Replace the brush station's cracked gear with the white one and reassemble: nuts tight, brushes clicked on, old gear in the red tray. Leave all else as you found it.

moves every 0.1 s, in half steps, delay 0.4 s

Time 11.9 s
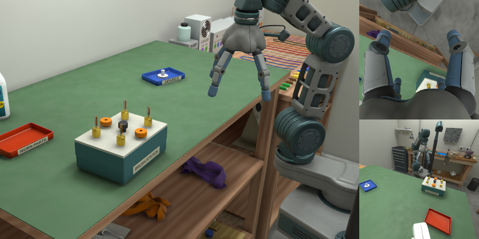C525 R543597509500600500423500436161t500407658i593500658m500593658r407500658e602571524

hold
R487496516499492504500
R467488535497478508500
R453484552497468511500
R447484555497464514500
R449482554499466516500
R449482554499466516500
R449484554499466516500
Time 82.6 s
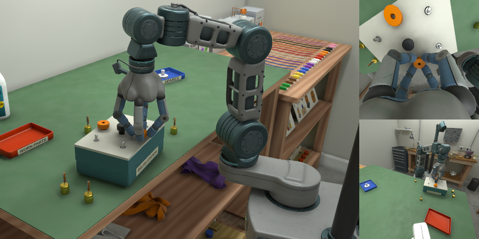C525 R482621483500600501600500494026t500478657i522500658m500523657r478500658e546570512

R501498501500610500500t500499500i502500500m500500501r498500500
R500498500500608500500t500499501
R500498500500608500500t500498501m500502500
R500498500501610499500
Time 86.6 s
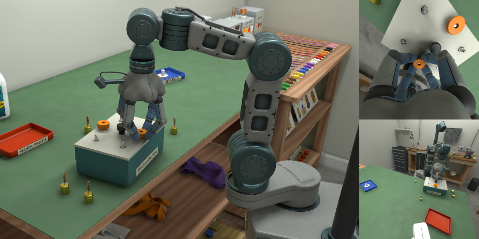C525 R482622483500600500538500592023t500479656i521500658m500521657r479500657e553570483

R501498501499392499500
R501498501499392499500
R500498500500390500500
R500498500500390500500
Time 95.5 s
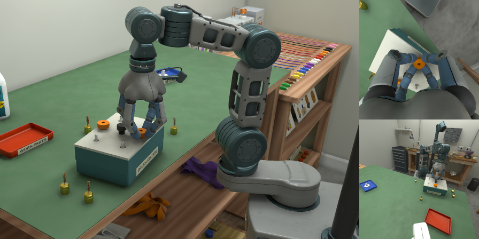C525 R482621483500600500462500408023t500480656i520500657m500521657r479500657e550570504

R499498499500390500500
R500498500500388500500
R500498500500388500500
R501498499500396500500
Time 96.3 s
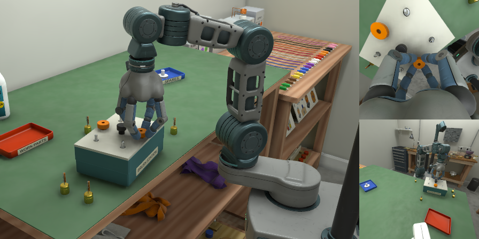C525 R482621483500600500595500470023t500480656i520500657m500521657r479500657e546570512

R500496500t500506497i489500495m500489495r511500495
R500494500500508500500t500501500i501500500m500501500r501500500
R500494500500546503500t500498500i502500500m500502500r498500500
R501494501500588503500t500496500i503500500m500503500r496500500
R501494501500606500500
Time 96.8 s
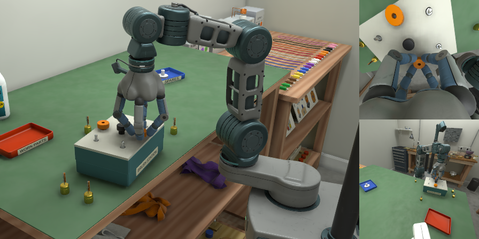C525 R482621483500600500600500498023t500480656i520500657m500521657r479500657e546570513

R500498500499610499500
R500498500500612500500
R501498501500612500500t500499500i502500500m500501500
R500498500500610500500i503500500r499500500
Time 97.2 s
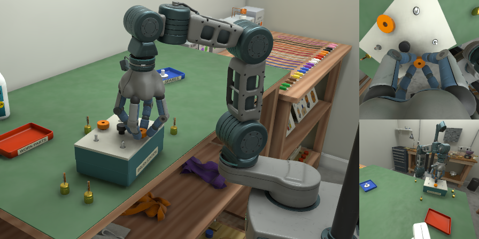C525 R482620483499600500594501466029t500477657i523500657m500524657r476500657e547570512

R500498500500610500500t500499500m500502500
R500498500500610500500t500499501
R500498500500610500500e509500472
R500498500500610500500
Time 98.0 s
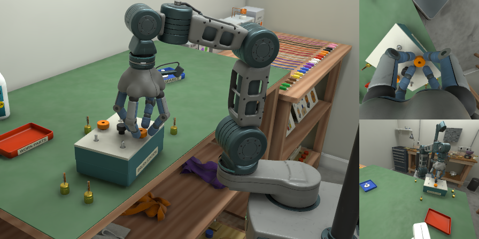C525 R482619483500600500459500409035t500473657i527500657m500527657r473500657e549570504

R500500500501610501500
R501500501501610501500
R500500500499610501500
R499500499499610501500
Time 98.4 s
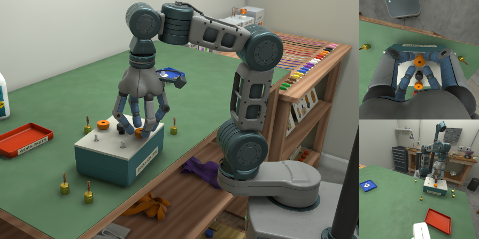C525 R482619483500600500405500468035t500473658i527500657m500527657r473500657e551570499

R500500500500610500500
R500498500500610500500
R500498500500612500500
R499500501500612500500
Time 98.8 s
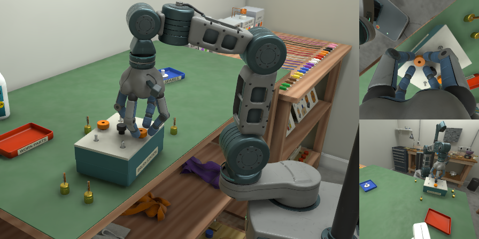C525 R482619483500600500412500547035t500473658i527500657m500527657r473500657e552570493

R499500501501610501500
R500500500501610501500
R500500500499610501500
R500500500499610501500
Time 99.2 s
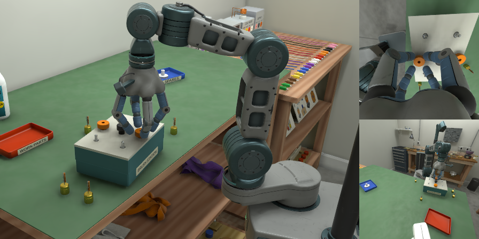C525 R482619483500600500475500597035t500473658i527500657m500527657r473500657e552570488

R500500500500602500500
R500500500500564500500
R500498500501524501500
hold
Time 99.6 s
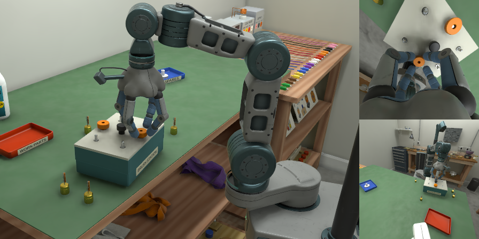C525 R482619483500600500554500584035t500473658i527500657m500527657r473500657e552570483

R501500501
hold
Rt500505500i495500500m500496500r505500500
R500506500
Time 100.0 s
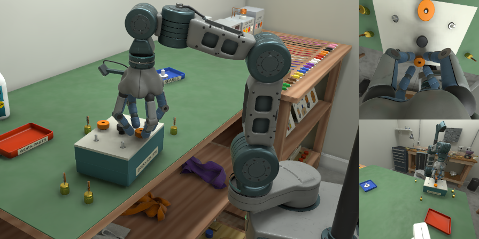C525 R482619483499600500588500548035t500473658i527500657m500527657r473500657e552570481

R500510500t500506500i495500500m500496500r505500500
R500510500t500503500i495500500m500496500r500500501
R500508500500492500500t500500499i499500500m500499501r499500500
R500506500501454499500t500506497i492500496m500493497r510500496
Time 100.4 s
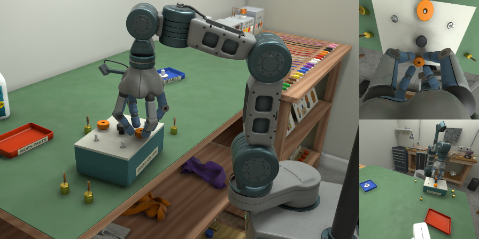C525 R482619483499600500588500548033t500474658i526500657m500526657r474500657e553570481

R500502500501414499500t500512494i484500492m500484492r519500491
R501500501501394499500t500514493i480500489m500480489r521500489
R501500501500390500500t500515493i479500488m500479488r522500488
R501500501499390499500r521500489
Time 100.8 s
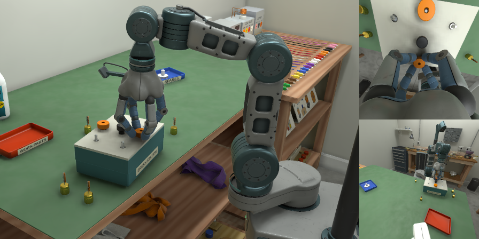C525 R482621483499600500586500550026t500478658i522500658m500523658r476500658e553570481

R501498501501390499500t500514493i479500489m500480489
R501498501501390499500
R500498503501390499500
R500498503500390500500
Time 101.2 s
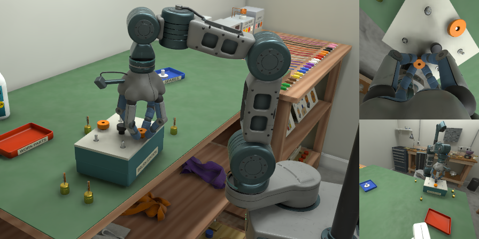C525 R482621483499600501532499595022t500480657i520500657m500521657r479500657e553570484

R500498503500390500500
R500498500501390499500
R500498500501390499500
R499498501500390500500
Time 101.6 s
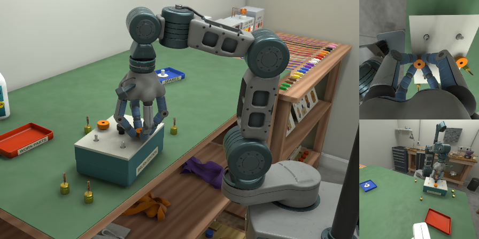C525 R482621483499600502453498588022t500480657i520500657m500521657r479500657e553570489

R499498501500388500500
R499498501501388499500
R499498501501390499500
R499498501500390500500
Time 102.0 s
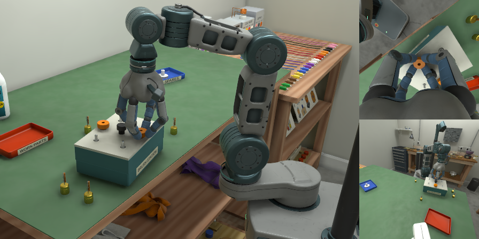C525 R482621483499600501403499526022t500480657i520500657m500521657r479500657e552570495

R499498501500390500500
R499498499500390500500
R499498499501390499500
R499498499500388500500
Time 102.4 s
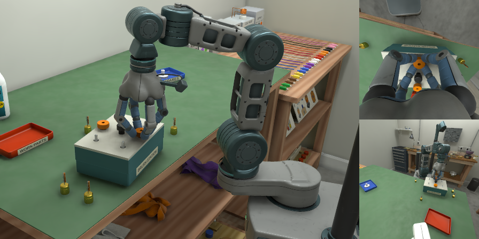C525 R482621483499600501415500447022t500480657i520500657m500521657r479500657e551570501

R500498500500388500500
R500498500501390501500
R500496500501390501500
R500496500501390499500
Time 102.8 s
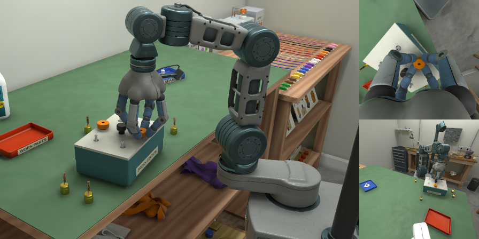C525 R482621483499600500481500402022t500480657i520500657m500521657r479500657e549570507

R500498500501390499500
R500498500500390500500
R500498500500396500500
R500498500500434500500t500513494m501479489
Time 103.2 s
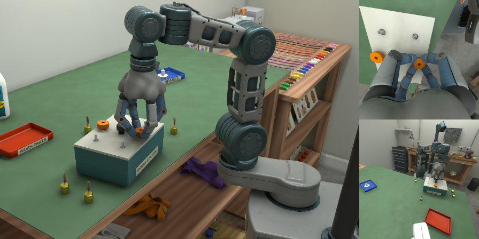C525 R482620483499600500559501419022t500480656i520500657m500521657r479500657e548570511

R500500500
hold
Rt500509497i486500493m501486493r514500493
R500494503500504500500m501486493
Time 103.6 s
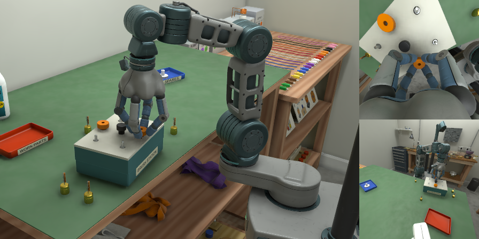C525 R482620483499600500599501487022t500480656i520500657m500521657r479500657e546570514

R501470507501522499500t500509496m501485493
R501446516500546497500m501485493
R501452527499572499500t500510495i484500492m501484492r516500492
R501474541500592500500t500511495i482500491m501482491r518500491
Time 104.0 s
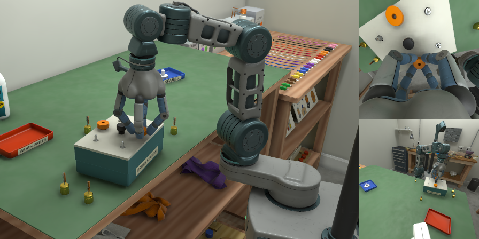C525 R482620483499600500600501497023t500480657i520500657m500521657r479500657e546570514

R504492566501602499500t500513494i480500490m501480489r520500490
R507502586501602499500i479500489m501479489r521500489
R507510598500602500500
R505514599500602500500m501479489
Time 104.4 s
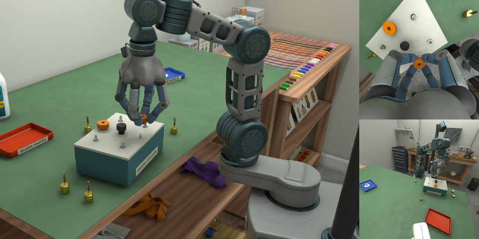C525 R482612486500600500594500466023t500480657i520500657m500521657r479500657e545570513

R505522596501602499500
R504532592503602500500
R507546586503604500500
R507558581500602500500
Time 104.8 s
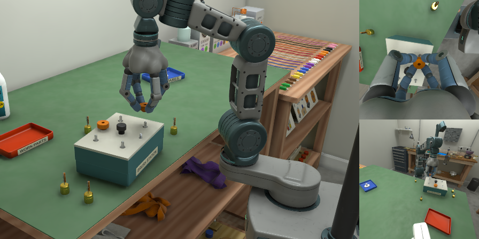C525 R483612503500600499545499410022t500480657i520500657m500521656r479500657e550570516

R505568574500602500500
R503576565501602501500
R501580550500602500500
R503576537500598500500
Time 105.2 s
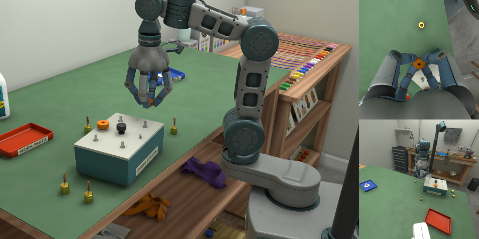C525 R484619523500600500469500405022t500480657i520500657m500521656r479500657e554570519

R500558517501564501500m501479488
R501538504501528501500
R501516501
Rt500511495i482500491m501482491r517500492
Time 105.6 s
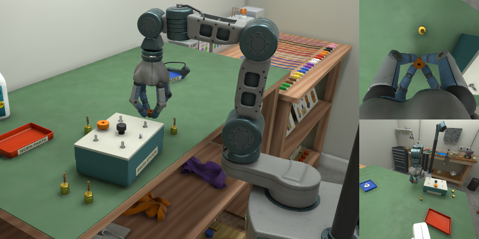C525 R485634537500600499412500452022t500480657i520500657m500521656r479500657e554570519

Rt500513494i480500489m501480489r519500490
R500502500m501479488r521500489
Rt500510495i484500492m501484492r516500492
Rt500503499i495500498m500494498r505500498
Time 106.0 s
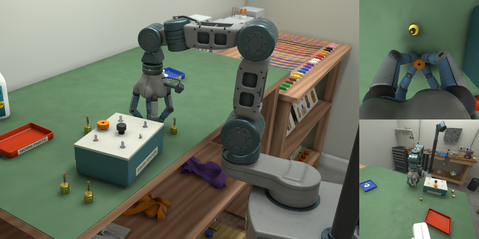C525 R485643540500600500402500481022t500480657i520500657m500521656r479500657e553570518

R500500500t500499500i501500500m500501500r499500500
Rt500497500i503500500m500503500r497500500
Rt500495500i505500500m500505500r495500500
Rt500490500i510500500m500510500r491500500
Ri508500500m500507500r493500500
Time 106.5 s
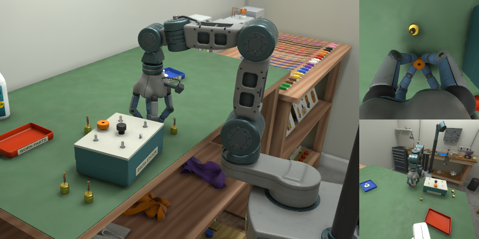C525 R485643540500600500402500481023t500480657i521500657m500522657r479500657e553570518

Rt500495500m500504500
R499494499500502500500t500497500i503500500m500502500r497500500
R496466496500516500500
R493434490500534500500r498500500
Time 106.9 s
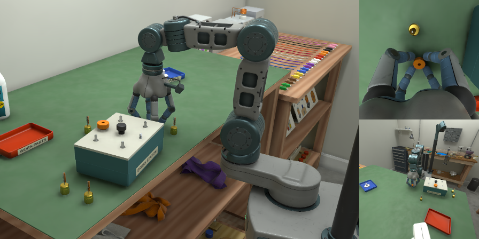C525 R485643540500600500402500480039t500471657i528500657m500529657r471500657e554570518

R487426479500560500500
R482434470500582500500
R478442463500592500500
R475446457500594500500
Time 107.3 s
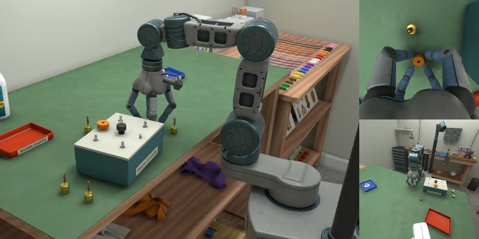C525 R485638539500600500401500489046t500467657i532500657m500532657r468500657e553570517

R472450452499592499500
R470454450499592499500
R468462448500592500500
R466468443500594500500
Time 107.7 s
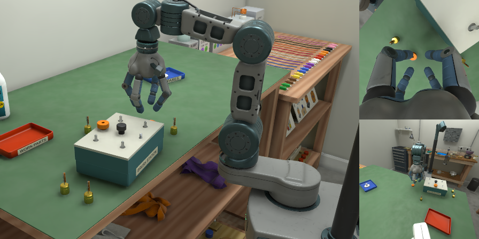C525 R481624532499600500411499546047t500467657i533500657m500533657r467500657e550570512

R463478440500594500500
R461486438500592500500
R461492438500592500500
R462494439500594500500
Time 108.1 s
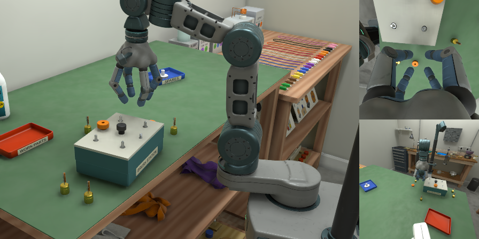C525 R474615522500600500461500592047t500467657i533500657m500533657r467500657e543570506

R465498445500594500500
R469502449500592500500
R469510449501592501500
R468516448501590501500
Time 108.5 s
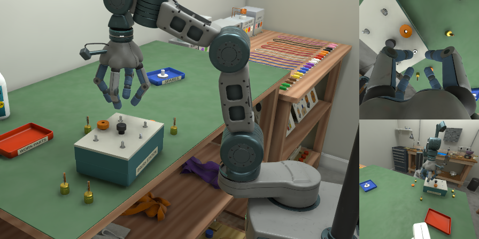C525 R466612508500600500529500596047t500467657i533500657m500533657r467500657e534572499

R478512463499558501500
R490504484499522501500
R500500500
hold
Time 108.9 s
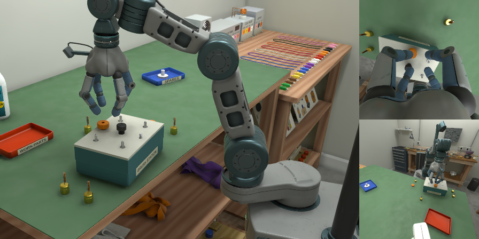C525 R459613497500600501583499556047t500467657i533500657m500533657r467500657e526574492

hold
hold
hold
hold
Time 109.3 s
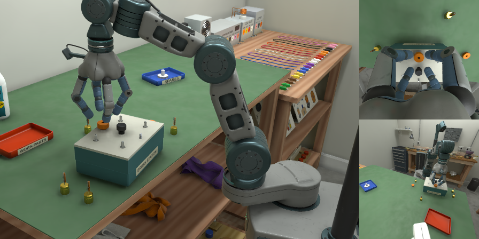C525 R457614493500600500592500540047t500467657i533500657m500533657r467500657e524575490

R500522500t500504500i496500500m500497500r504500500
R500540500m500496500
R500538500t500504500r504500500
R500522500t500504500i496500500m500496500r504500500
R500510500t500504500i496500500m500496500r504500500
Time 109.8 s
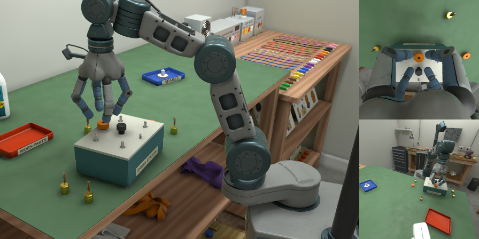C525 R457615493500600500592500540047t500467657i533500657m500533657r467500657e524575490

Rt500504500i496500500r504500500
Rt500504500i496500500m500496500r504500500
Rt500504500i496500500r504500500
Rt500504500i496500500m500496500r504500500
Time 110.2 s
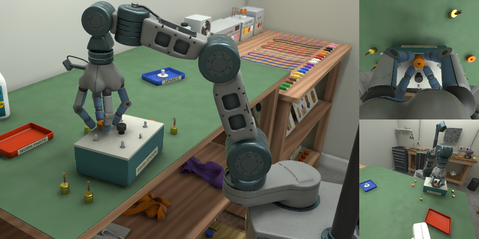C525 R457622493500600500592500540036t500473657i528500657m500528657r472500657e526575489

Rt500499500i501500500m500496500r505500500
Rt500503498i496500498m500496498r505500498
Rt500509496i487500494m500488494r512500494
Rt500512495i483500492m500486493r515500492
hold
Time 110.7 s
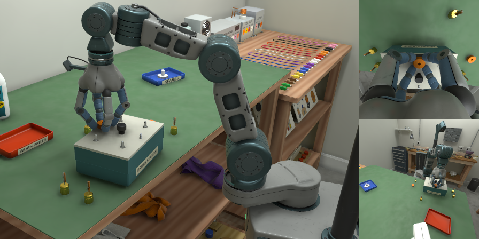C525 R457622493500600500592500540028t500477658i524500658m500524657r477500658e527574489

Rt500510496i485500493m500486493
R500500503r515500493
R500502503i484500493m500485493
Rt500510495i484500492r516500492
R500504500501494499500t500512494i482500491m500483491r518500491
R500504500501456499500t500513494i480500490m500481490r520500489
R501502501500414500500t500513494i479500489m500480490
R500502503500392500500r520500489
R500502503500388500500
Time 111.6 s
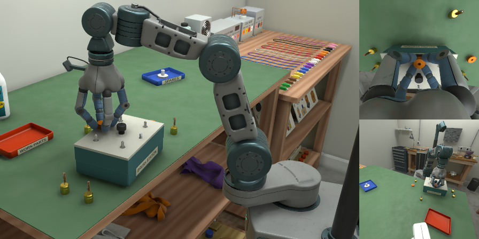C525 R457622493500600500591500541025t500478657i522500657m500522657r478500657e527574489

R500502503499388499500
R500502503499388499500
R500502503500388500500
R500500503500388500500
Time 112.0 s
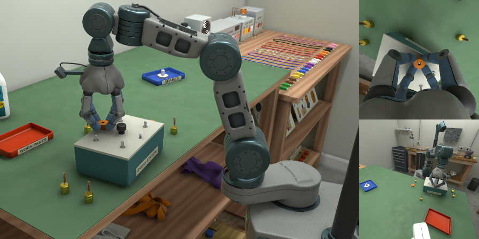C525 R457622493500600501551499586024t500479657i522500657m500522656r479500657e527574491

R500500503500388500500
R500498503500388500500
R499498501500388500500
R499498501500388500500
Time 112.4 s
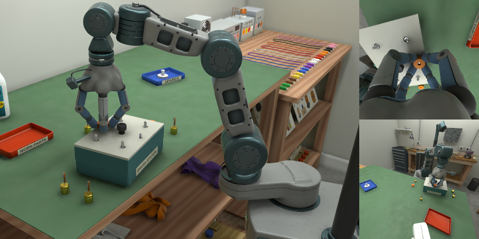C525 R457622493499600500471499596024t500479657i522500657m500522656r479500657e527573494

R499498501500388500500
R499498501500388500500
R499498501500390500500
R499498501500390500500
